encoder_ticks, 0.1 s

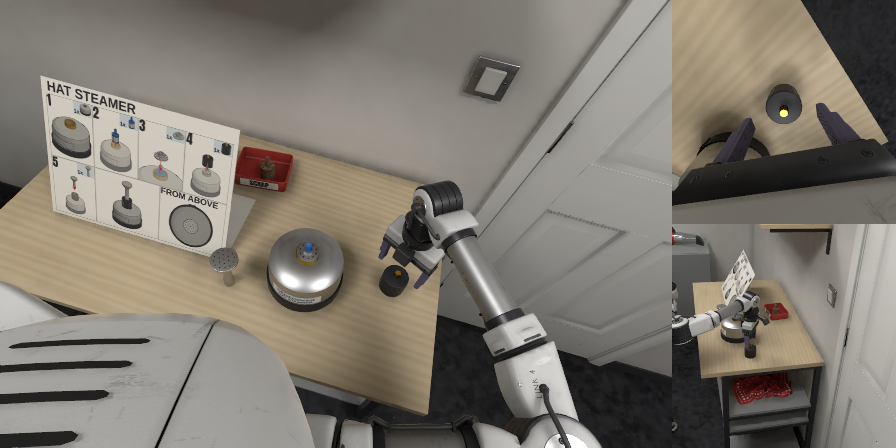R joints 71 100 -80 117 -77 94 -116, 658 -88 887, 0 0 -100, -29 -96 0, 86. Torso joints 530. Base. Camera 223 -55 1548, 57 17 -81, 44 -89 12
2861,3182,1134,3376,1170,3117,723,86,530,0,0,2048

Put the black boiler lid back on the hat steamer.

2858,3168,1107,3382,1148,3104,726,72,530,0,0,2048
